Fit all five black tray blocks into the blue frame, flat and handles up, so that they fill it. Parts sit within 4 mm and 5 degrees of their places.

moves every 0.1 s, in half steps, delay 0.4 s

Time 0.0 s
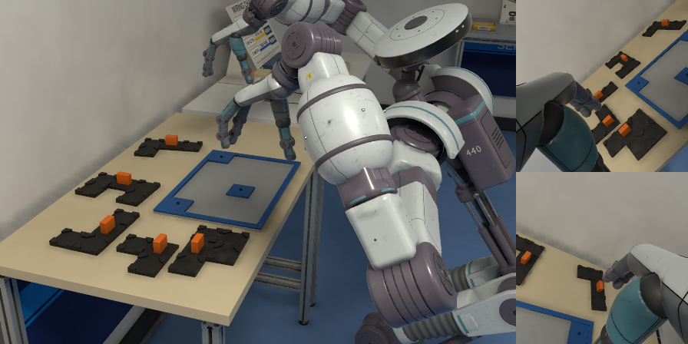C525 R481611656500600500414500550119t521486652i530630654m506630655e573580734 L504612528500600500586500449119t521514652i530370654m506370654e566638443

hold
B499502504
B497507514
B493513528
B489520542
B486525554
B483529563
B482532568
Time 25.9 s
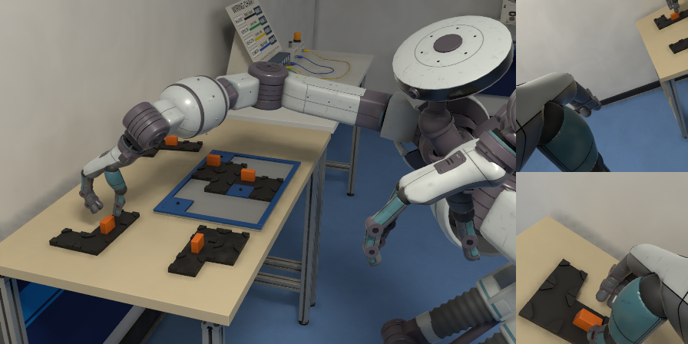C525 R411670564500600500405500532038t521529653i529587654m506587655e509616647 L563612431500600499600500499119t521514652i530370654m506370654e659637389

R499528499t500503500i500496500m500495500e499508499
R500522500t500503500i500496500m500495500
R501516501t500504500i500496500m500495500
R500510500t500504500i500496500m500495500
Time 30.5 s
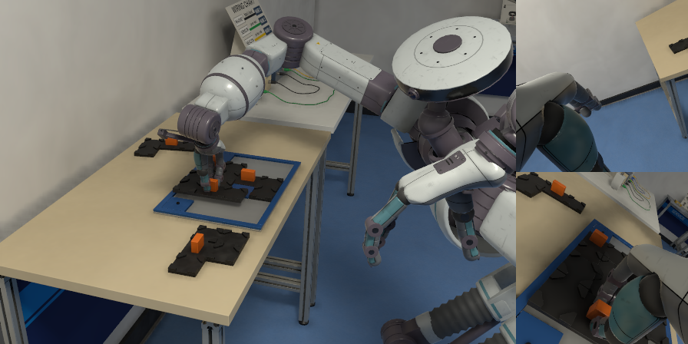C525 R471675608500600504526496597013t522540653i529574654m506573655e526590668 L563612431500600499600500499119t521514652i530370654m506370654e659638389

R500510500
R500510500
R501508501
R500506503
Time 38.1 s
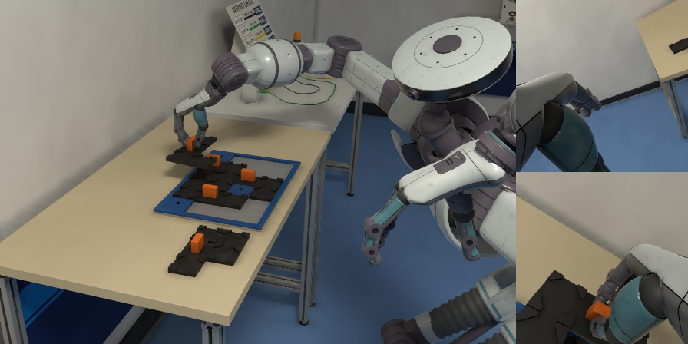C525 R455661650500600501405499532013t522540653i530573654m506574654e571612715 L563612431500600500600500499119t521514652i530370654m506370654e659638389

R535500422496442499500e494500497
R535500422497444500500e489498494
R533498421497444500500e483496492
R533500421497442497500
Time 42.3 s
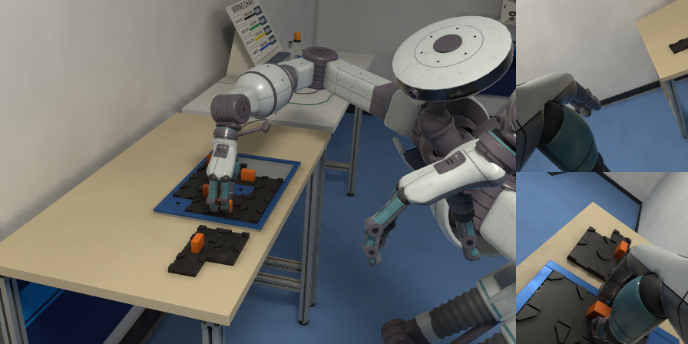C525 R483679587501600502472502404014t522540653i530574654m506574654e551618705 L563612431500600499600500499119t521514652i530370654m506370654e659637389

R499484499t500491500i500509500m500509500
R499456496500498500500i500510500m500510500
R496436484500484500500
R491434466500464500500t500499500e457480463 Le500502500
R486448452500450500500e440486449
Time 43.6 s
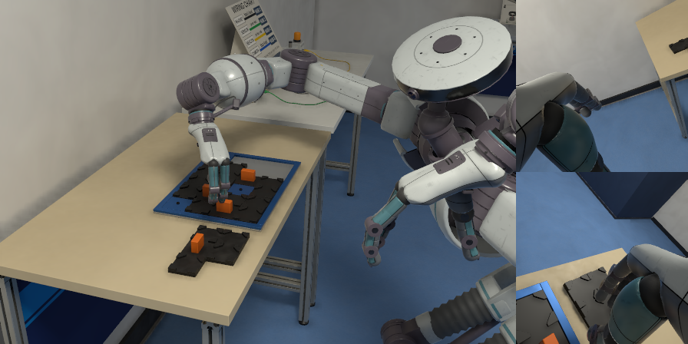C525 R478662571499600500532501405037t521529653i530586654m506587654e532616687 L563612431500600499600500499119t521514652i530370654m506370654e659638389

R486508446501444499500e449508401
R486514446503444500500e451510396
R484520448501444501500e457508396
R486524455501452501500e468504410
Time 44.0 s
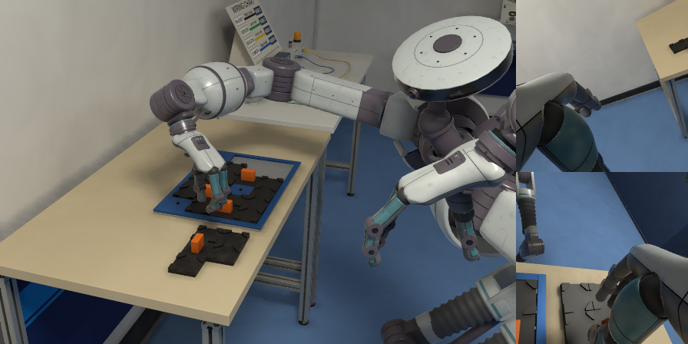C525 R474662559500600499568500427037t521529653i530586654m506587654e519618669 L563612431500600499600500499119t521514652i530370654m506370654e659637389

R491538469503466503500
R494532483503480503500
R497516494
R499504499501498501500
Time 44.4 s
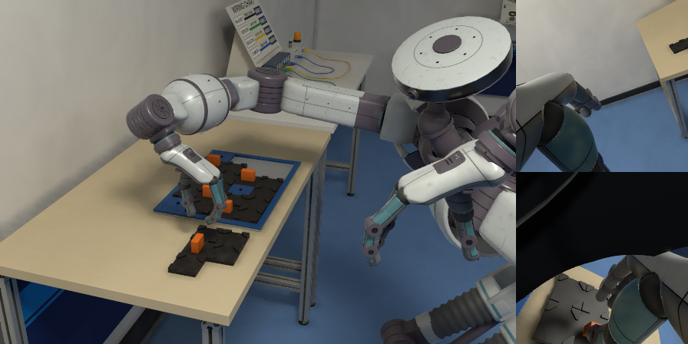C525 R471665548501600499592499461037t521529653i530586654m506587654e509620647 L563612431500600499600500499119t521514652i530370654m506370654e659637389

hold
hold
R497508497500500500500t500505500i500497500m500497500
R496520496t500506500i500496500m500495500
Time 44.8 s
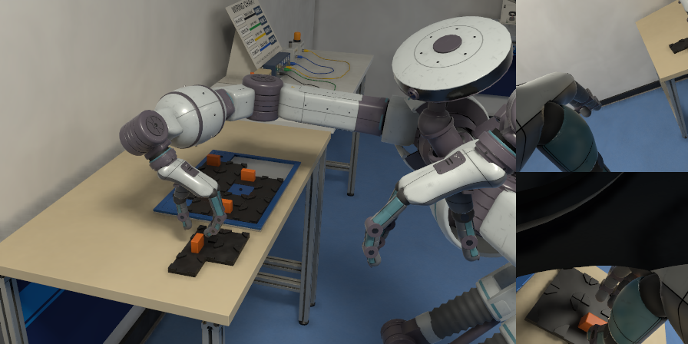C525 R470670545500600500596500473037t521529653i530586654m506587654e506622638 L563612431500600499600500499119t521514652i530370654m506370654e659638389

R496528496t500506500i500496500
R496530496t500505500i500495500m500495500
R499528499500498500500t500504500i500496500m500495500e497508494
R500524500t500504500i500495500m500495500
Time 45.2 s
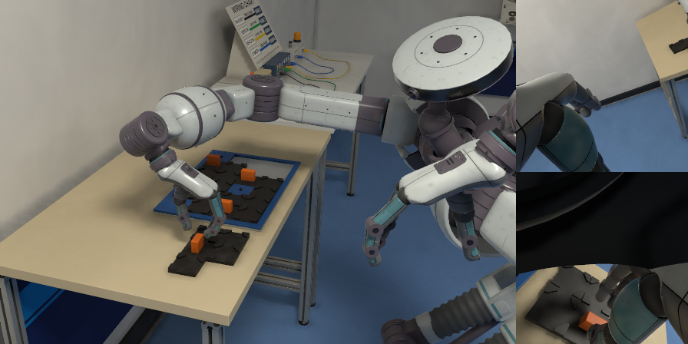C525 R470671544500600500596500473034t522531653i530585654m506585654e506622638 L563612431500600499600500499119t521514652i530370654m506370654e659638389

R501516499t500504500i500495500m500495500
R500512500t500504500i500495500m500495500
R500508500t499500500i500495500m500495500
R500508500t500503499i500498499m500499499
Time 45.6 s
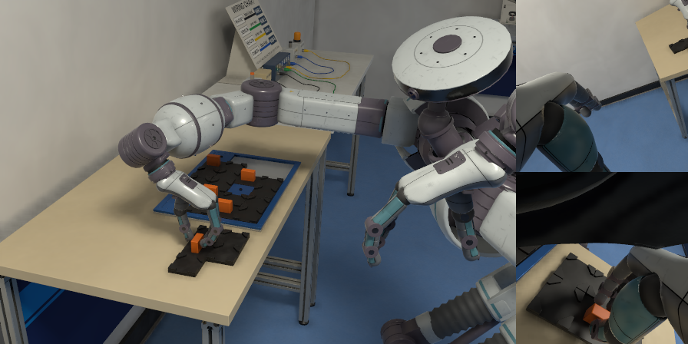C525 R469678544500600500597500474021t522538653i530579655m506579654e505626636 L563612431500600499600500499119t521514652i530370654m506370654e659638389

R500508500t501510497i500495498m500498498
R499508501t502517495i499492497m500497498
Rt502519494i499491497m500495498
Rt502517495
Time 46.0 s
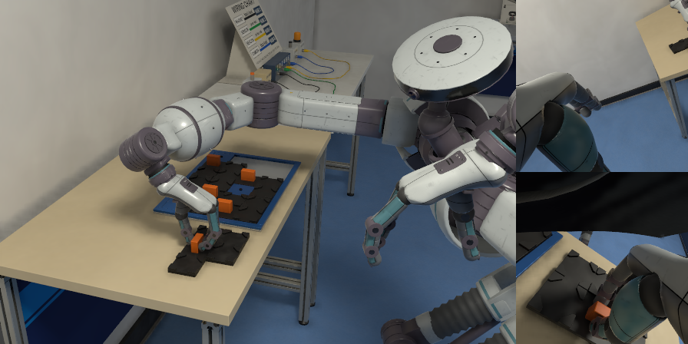C525 R469680544500600500597500474016t522539654i530575655m506574655e505627636 L563612431500600499600500499119t521514652i530370654m506370654e659638389

Ri500490497
hold
R500502500
R501484501
R503460506500502500500e501476504
R509430523500510500500e510462530
R516412547500518500500e520456559
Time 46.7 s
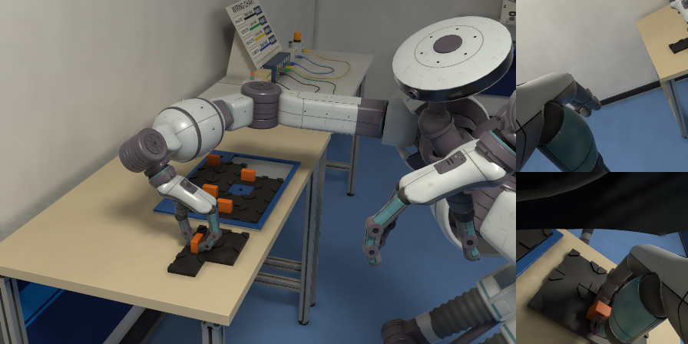C525 R469680544500600500597500474013t521541653i530574654m505575654e505627637 L563612431500600499600500499119t521514652i530370654m506370654e659638389

R526426579500530500500e536468600
R533450606499538499500e553482631
R536476620499542499500e569498647
R539492623499544499500e579500642
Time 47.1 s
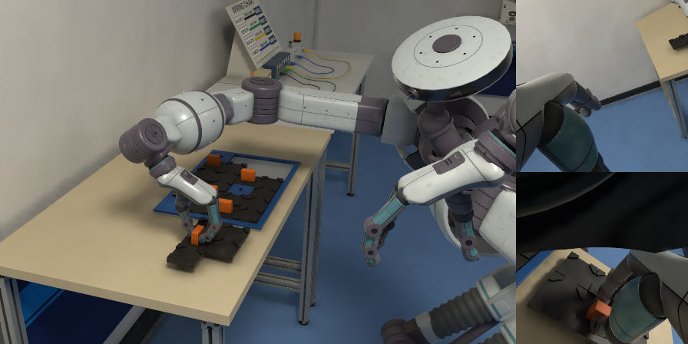C525 R470672546500600500596500471013t522542653i530575654m505575654e506623639 L563612430500600500600500499119t521514652i530370654m506370654e659637389

R540500621500546497500e590508639
R540498621499546496500e600510632
R539500623499546496500e605512621
R537496621499544499500e612508611
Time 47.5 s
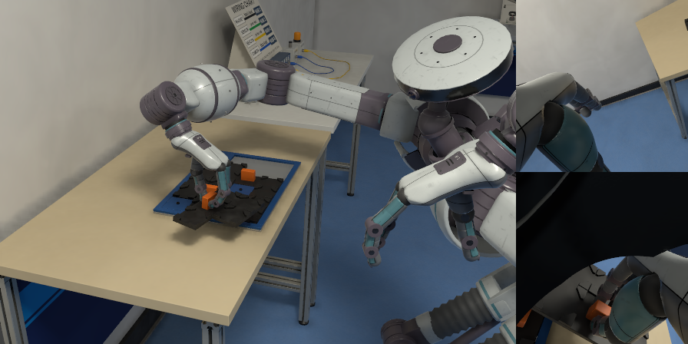C525 R476661566499600500585501448013t522542653i530575655m505575654e516618664 L563612431500600500600500499119t521514652i530370654m506370654e659638389

R540500621499544499500e622508604
R540500621499544499500e625510593 Le500500500
R539498620501544499500e629510583
R539500620500544497500e629518571
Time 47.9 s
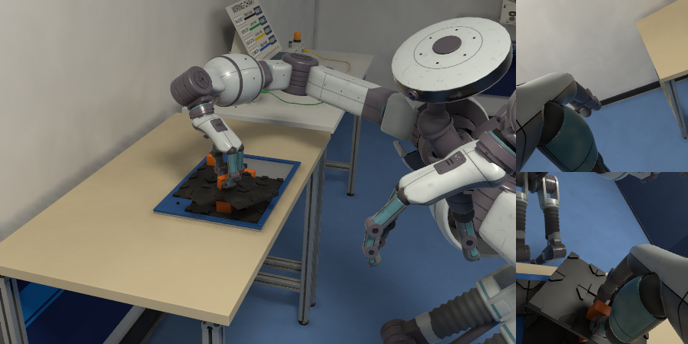C525 R484661592499600500563500422013t522542653i530575655m505575654e537619693 L563612431500600500600500499119t521514652i530370654m506370654e659638389

R536496620499544499500e630516561
R539500620499544499500e632520552
R539500620501544499500e630520542
R537502616501544499500e626520532
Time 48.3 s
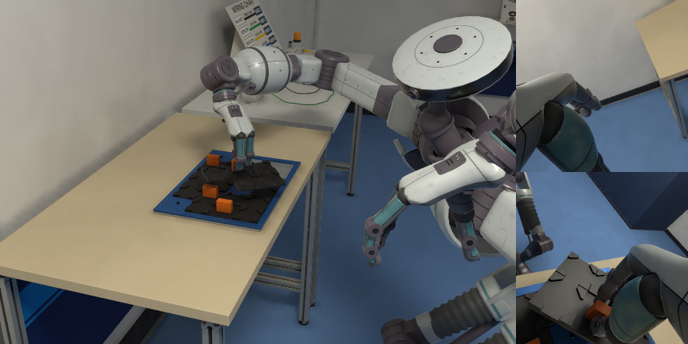C525 R493661618500600500534500406013t522542653i530575655m505575654e564622713 L563612431500600500600500499119t521514652i530370654m506370654e660638389

R535512604500540500500
R530522592500534500500
R522536569501524499500
R513542547501516499500
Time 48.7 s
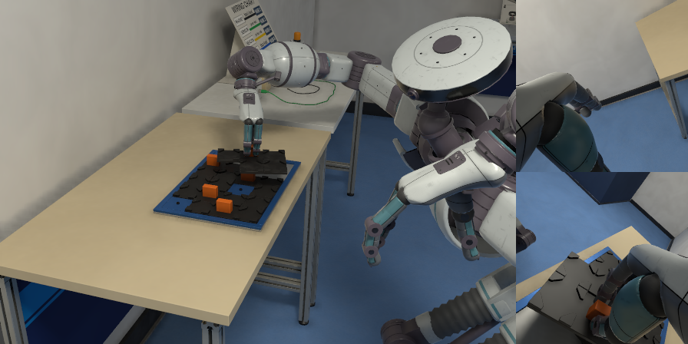C525 R501661644500600500501500400013t522542653i530575655m505575654e592626724 L563612431500600500600500499119t521514652i530370654m506370654e659638389

R507540524501510499500
R503530511
R501516501
hold
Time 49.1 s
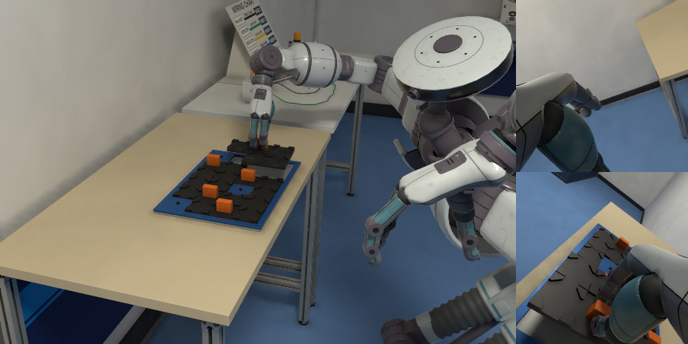C525 R507666664500600500475500403013t522542653i530575655m505575654e614630728 L563612431500600500600500499119t521514652i530370654m506370654e659638389

hold
R500498500
R500498500499500501500
R499500501496500501500
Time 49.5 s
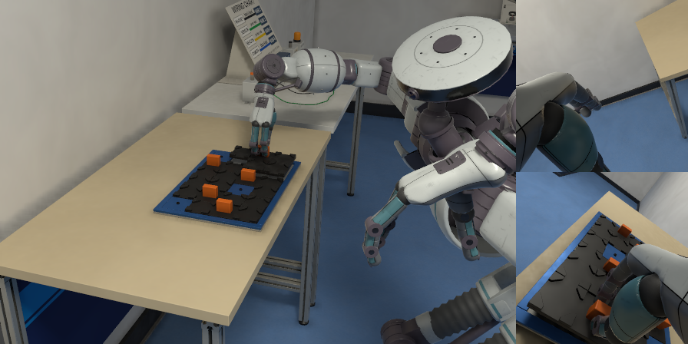C525 R508673667501600500471500404013t522542653i530575655m505575654e617631728 L563612431500600499600500499119t521514652i530370654m506370654e659637389

R499502501493498501500
R497504503490496501500
R497504503490496501500
R499506501
R500508500
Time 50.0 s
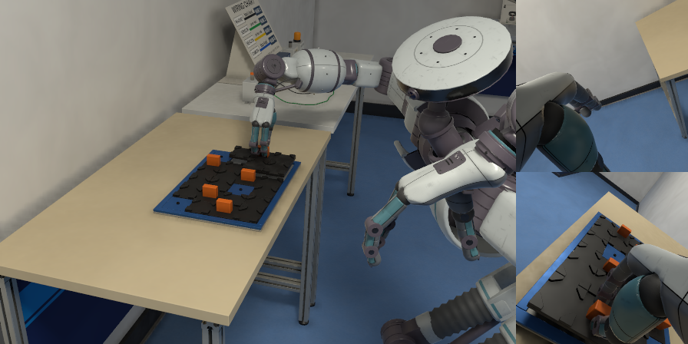C525 R508673667500600500471500404013t522542653i530575655m505575654e618631728 L563612431500600499600500499119t521514652i530370654m506370654e659637389

R500510500
R500510500
R500510500
R500510500
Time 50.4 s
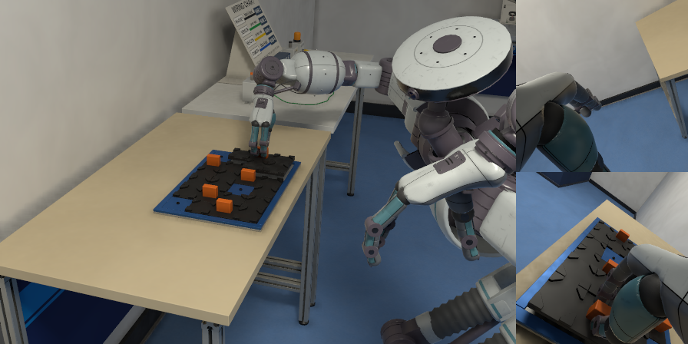C525 R508674668499600493474493404013t522542653i530575655m505575654e618631728 L563612431500600499600500499119t521514652i530370654m506370654e659637389

R500510500
R500508500t501515496i500488496m501494498
R500506500
hold
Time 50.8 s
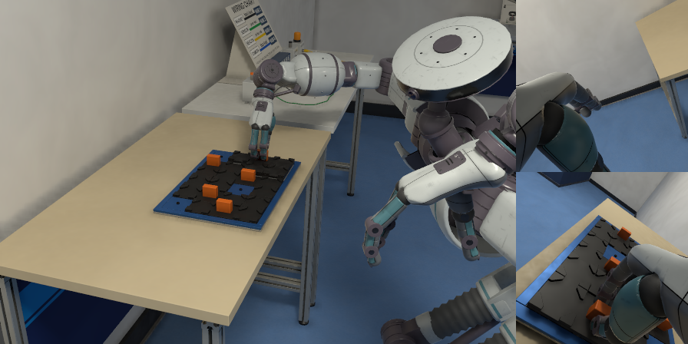C525 R508676668499600493474493404013t522542653i530575655m505575654e618631728 L563612431500600499600500499119t521514652i530370654m506370654e659637389

hold
Rt500511496i499491497m500495498
Rt500504499i500497499m500498499
Rt500499500i500501500m500501500
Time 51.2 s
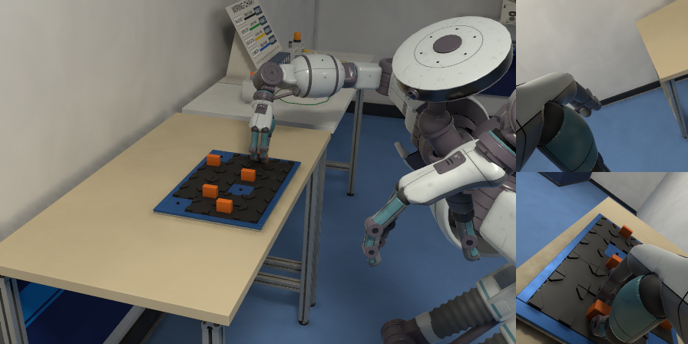C525 R507678668499600493474493404013t522542653i530575655m506575654e618631728 L563612431500600499600500499119t521514652i530370654m506370654e659637389

hold
Ri500501500m500501500
Rt500499500i500501500m500501500
Rt500497500i500503500m500503500
R501484501t500492500i500506500m500506500
R499454504500502500500t500490500i500509500m500509500
R493428521501510501500
R485414550503522500500
R475418579506534497500
